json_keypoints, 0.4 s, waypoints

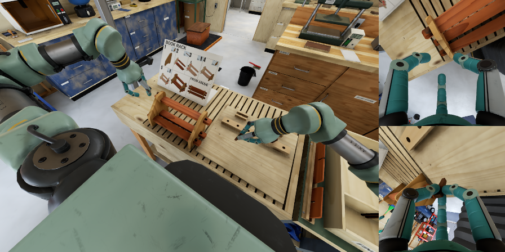R 458 19 134, 2 49 -87, -87 -42 -25, 8, tips 0 -13 147, 8 4 144, -12 7 147. L 358 489 231, 27 0 -96, 1 -100 0, 50, tips 0 33 147, 29 -16 147, -28 -16 147. Base. Camera 85 44 612, 48 33 -81, 57 -82 0
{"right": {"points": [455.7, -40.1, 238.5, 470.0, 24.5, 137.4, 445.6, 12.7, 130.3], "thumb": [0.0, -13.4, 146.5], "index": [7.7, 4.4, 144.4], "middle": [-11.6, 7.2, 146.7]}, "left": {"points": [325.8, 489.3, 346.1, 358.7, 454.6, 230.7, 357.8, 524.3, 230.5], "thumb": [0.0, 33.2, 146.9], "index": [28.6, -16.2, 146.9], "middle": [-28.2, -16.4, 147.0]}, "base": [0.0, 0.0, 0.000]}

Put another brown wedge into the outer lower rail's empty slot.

{"right": {"points": [367.6, 79.9, 223.8, 380.4, 148.0, 125.4, 363.0, 140.1, 119.6], "thumb": [0.0, -10.6, 145.4], "index": [6.9, 3.9, 144.0], "middle": [-9.0, 3.6, 145.2]}, "left": {"points": [325.8, 489.3, 346.2, 358.7, 454.6, 230.8, 357.8, 524.1, 230.6], "thumb": [0.0, 33.3, 146.9], "index": [28.7, -16.3, 146.8], "middle": [-28.2, -16.5, 147.0]}, "base": [0.1, 0.1, 0.000]}
